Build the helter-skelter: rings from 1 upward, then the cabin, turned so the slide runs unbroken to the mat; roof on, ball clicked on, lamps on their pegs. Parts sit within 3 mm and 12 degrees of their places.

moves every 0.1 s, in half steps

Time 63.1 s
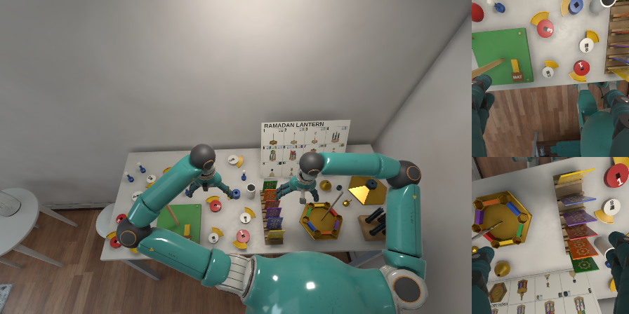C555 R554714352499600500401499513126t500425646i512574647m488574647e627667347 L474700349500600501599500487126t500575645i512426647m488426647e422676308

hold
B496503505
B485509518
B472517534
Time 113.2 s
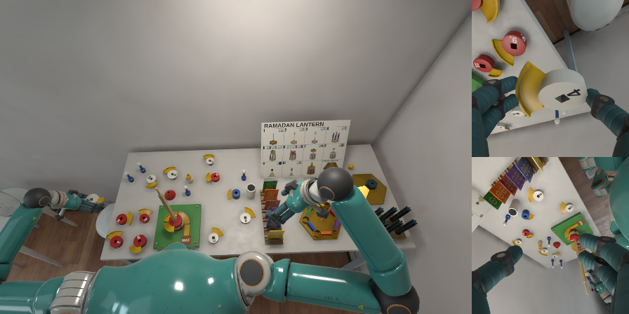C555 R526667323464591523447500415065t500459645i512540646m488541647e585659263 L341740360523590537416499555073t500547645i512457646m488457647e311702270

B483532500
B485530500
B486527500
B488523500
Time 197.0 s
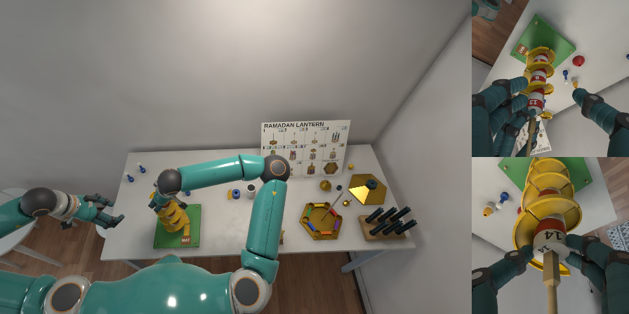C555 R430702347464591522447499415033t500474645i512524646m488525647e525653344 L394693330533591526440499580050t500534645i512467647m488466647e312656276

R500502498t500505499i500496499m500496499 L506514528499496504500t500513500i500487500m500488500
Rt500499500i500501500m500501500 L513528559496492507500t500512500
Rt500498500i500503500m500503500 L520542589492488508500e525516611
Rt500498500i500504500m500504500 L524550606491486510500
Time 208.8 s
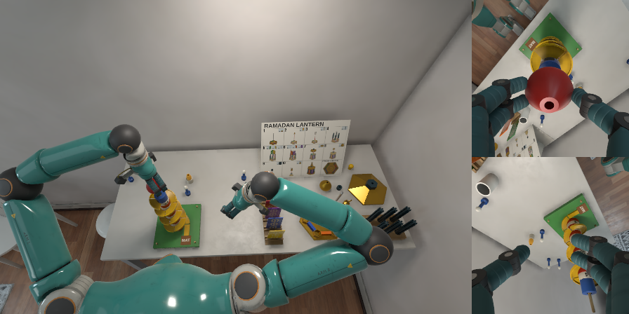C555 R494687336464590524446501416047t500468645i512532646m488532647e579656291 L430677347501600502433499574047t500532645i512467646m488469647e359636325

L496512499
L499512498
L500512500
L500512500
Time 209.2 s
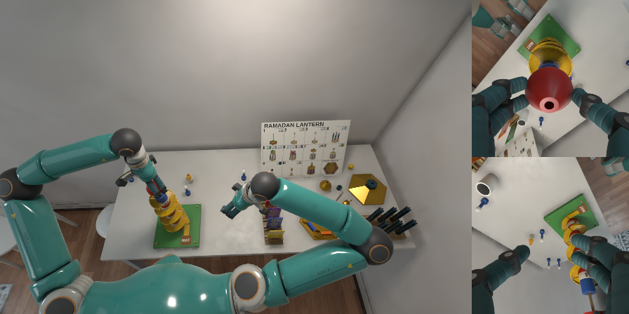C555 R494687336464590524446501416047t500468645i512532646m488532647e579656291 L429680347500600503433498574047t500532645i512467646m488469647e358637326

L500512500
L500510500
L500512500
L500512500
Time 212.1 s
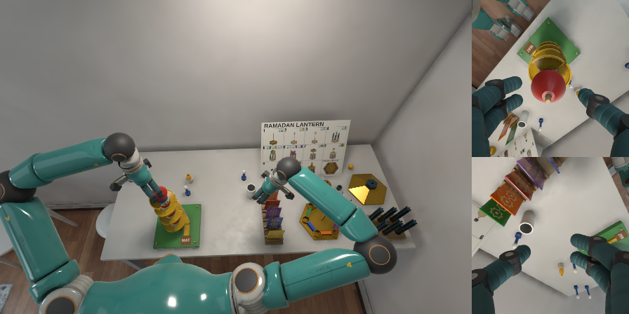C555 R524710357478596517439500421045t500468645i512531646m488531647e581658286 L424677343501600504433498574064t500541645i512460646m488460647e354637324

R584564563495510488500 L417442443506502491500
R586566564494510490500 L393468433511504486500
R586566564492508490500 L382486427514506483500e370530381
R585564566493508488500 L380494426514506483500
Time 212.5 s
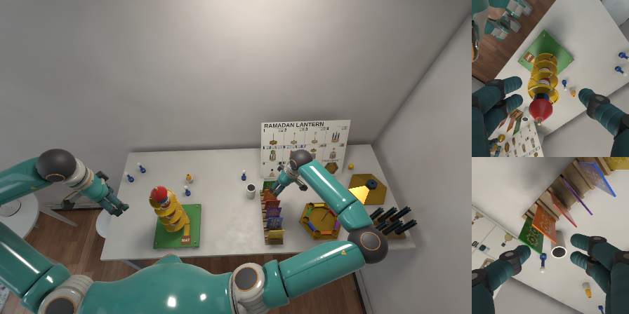C555 R543724371485598512434500425045t500468645i512531646m488531647e581663293 L402671329512598513435498576064t500541645i512460646m488460647e331639305

R585566566493508488500 L382496427515506481500
R585566566492510490500e485532556 L382496427515506481500
R584564563492510490500 L381496429512506482500
R578560562494508490500 L387496430512504484500e470576326
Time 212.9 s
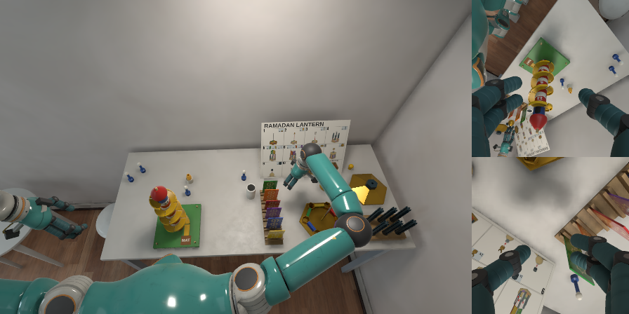C555 R562738384493600507429500430045t500468645i512531646m488531647e578670305 L377670314526594523438499578064t500541645i512460646m488460647e312654267

R563554548494506492500 L409498443510504486500e490568368
R545538537498504493500 L434498459507504489500
R522518522499502496500 L464498479
R504508507 L487500493500500500500
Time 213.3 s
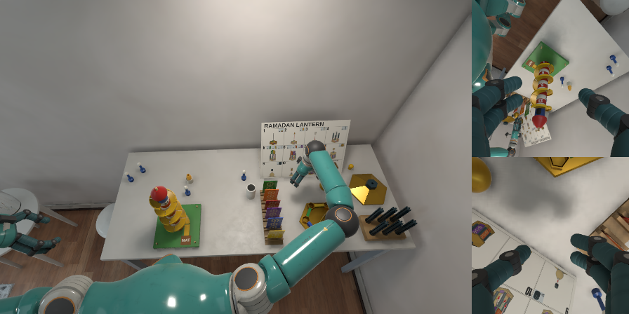C555 R570745390496600504427500431045t500468645i512531646m488531647e574677313 L365669306533591526439499579064t500541645i512460646m488460647e311665246

hold
hold
hold
B500498500
B501494500
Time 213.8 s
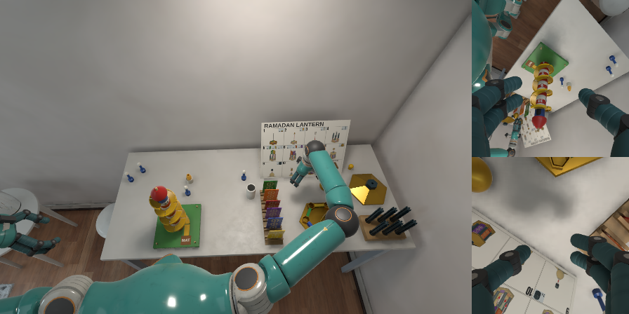C555 R570745390497600504427500431045t500468645i512531646m488531647e574677313 L365669306532591526439499579064t500541645i512460646m488460647e311665246

R502500500 B503490500
B505486500
B505481500
B506478500
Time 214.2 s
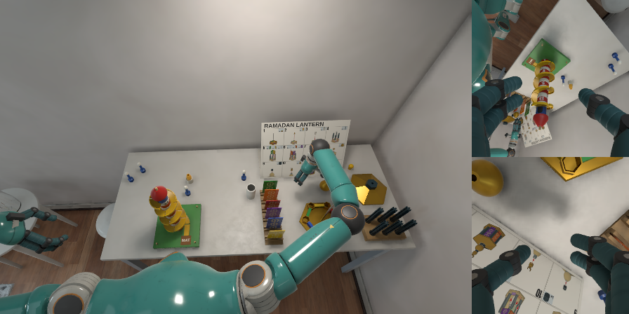C555 R576745392497600504427500431045t500468645i512531646m488531647e580677315 L370669309532591526439499579064t500541645i512460646m488460647e317665248

B507475500
B508472500
L501500502 B509469500
B510466500
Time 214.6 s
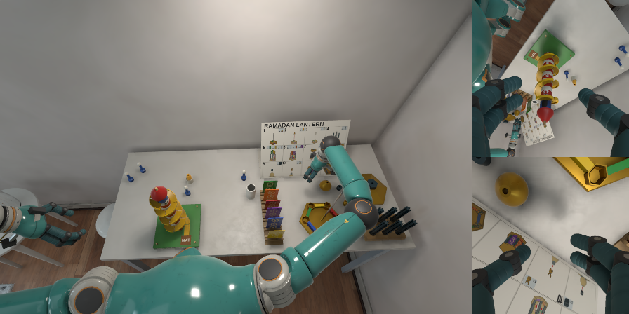C555 R588745396497600504427500431045t500468645i512531646m488531647e592677319 L382669312532591526439499579064t500541645i512460646m488460647e329665252

B510465500
B510463500
B510462500
B511462500
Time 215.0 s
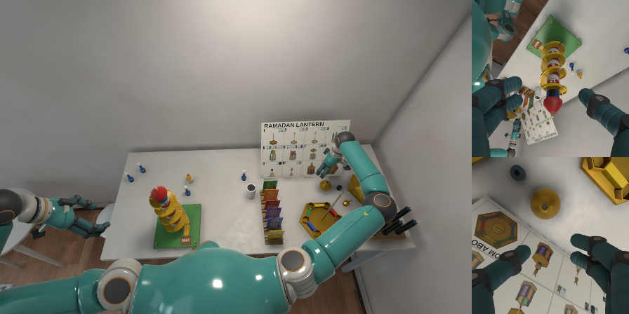C555 R604745401497600504427500431045t500468645i512531646m488531647e607677325 L398669318532591526439499579064t500541645i512460646m488460647e345665257

B511462500
B511462500
B510463500
B510464499
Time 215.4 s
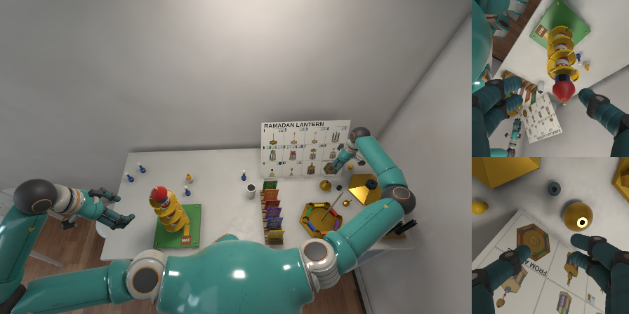C555 R620745406497600504427500431045t500468645i512531646m488531647e624677330 L414669323532591526439499579064t500541645i512460646m488460647e361665263

B510466499
B509469500
B508471500
B507474500
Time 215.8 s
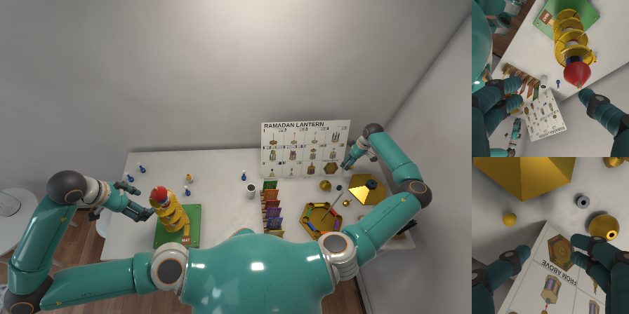C555 R634745411496600504427500431045t500468645i512531646m488531647e637677335 L428669328532591526439499579064t500541645i512460646m488460647e374665268

B506477500
B506481500
B505484500
B503489500
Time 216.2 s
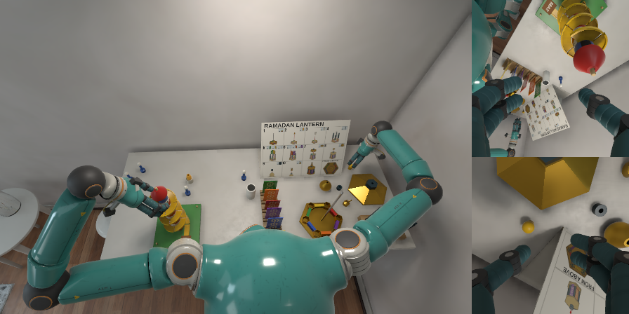C555 R642745414496600504427500431045t500468645i512531646m488531647e646677337 L437669331532591526439499579064t500541645i512460646m488460647e383665271

B502493500
hold
hold
hold
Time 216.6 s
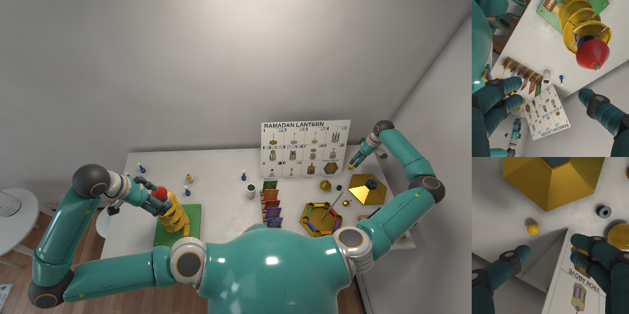C555 R644745414496600504427500431045t500468645i512531646m488531647e648677338 L438669332532591526439499579064t500541645i512460646m488460647e385665271

R506520508
R516544518499502498500
R521564525497504497500
R522568530
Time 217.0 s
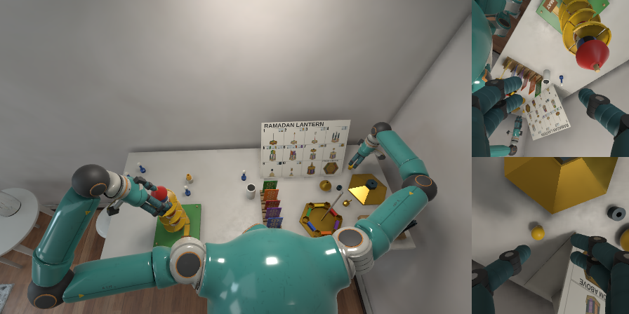C555 R647753417498600503426500432045t500468645i512531646m488531647e645682343 L438669331532591526439499579064t500541645i512460646m488460647e385665271

R519560525499502498500
R514544518499502496500
R508522510
hold
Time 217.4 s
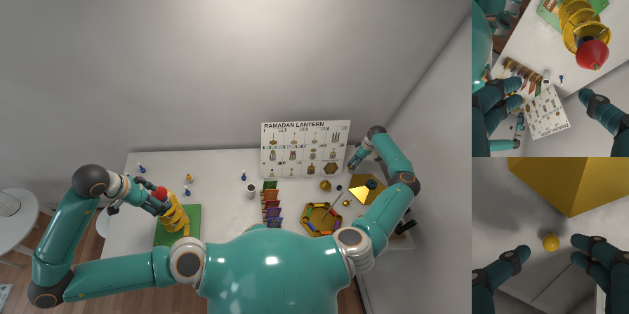C555 R650763421499600502426500433045t500468645i512531646m488531647e640688348 L438669332532591526439499579064t500541645i512460646m488460647e385665271

R500500500
hold
R500504500t500504500i500496500m500495500
R499518504t500505500i500495500m500494500
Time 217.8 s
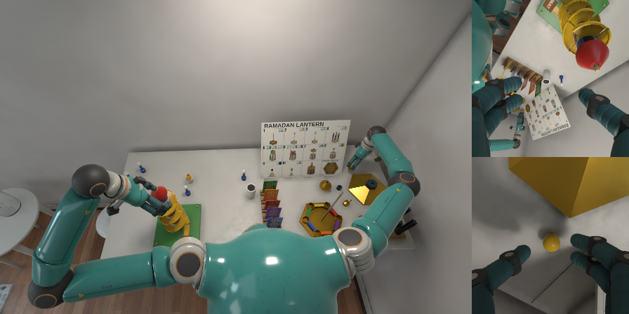C555 R650763421500600502425501433044t500469645i512530646m488530647e640688348 L438669331532591526439499579064t500541645i512460646m488460647e385665271

R494534507
R494538507t500505500i500495500m500494500
R497534503t500505500i500496500m500494500
R498528501t500505500i500495500m500494500
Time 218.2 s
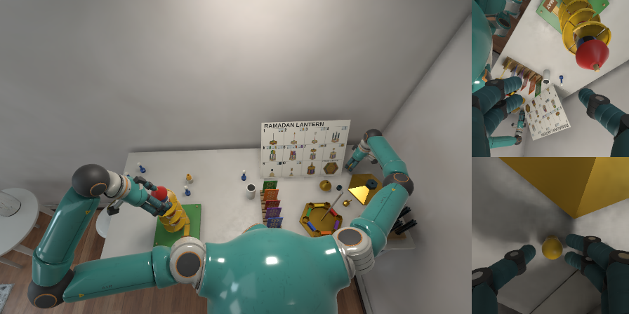C555 R649771423499600502425501433032t500475645i512524646m488523647e638693350 L438669332532591526439499579064t500541645i512460646m488460647e385665271

R500522500t500505500i500496500m500494500
R500512500t500505500i500496500m500494500
Rt500505500i500496500m500494500
Rt500505500i500496500m500494499
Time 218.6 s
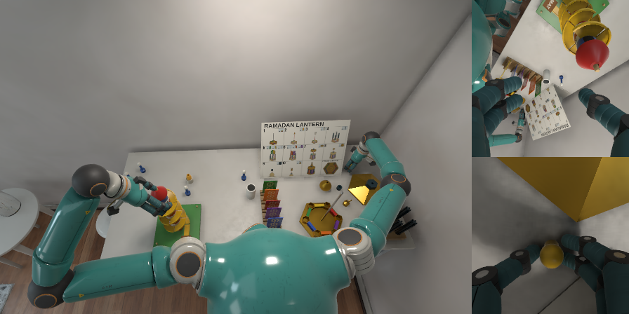C555 R649774423499600502426501433020t500481645i512520646m488516647e637695351 L438669332532591526439499579064t500541645i512460646m488460647e385665271

Rt500505500i500496500m500494499
Rt500505500i500496500m500494500
Rt500505500i500496500
Rt500505500i500496500m500496500
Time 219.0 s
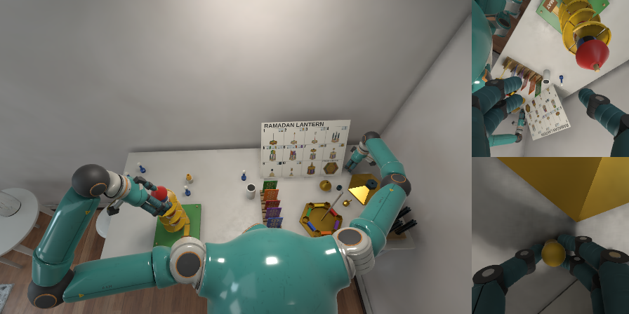C555 R649774423500600502425501433010t500486646i512516647m488511647e637695351 L438669332532591526439499579064t500541645i512460646m488460647e385665271

Rt500499500i500498500m500499500
Rt500505498i500496499m500495498
Rt500511495i500492497m500491496
Rt500516492i500489495m500488494
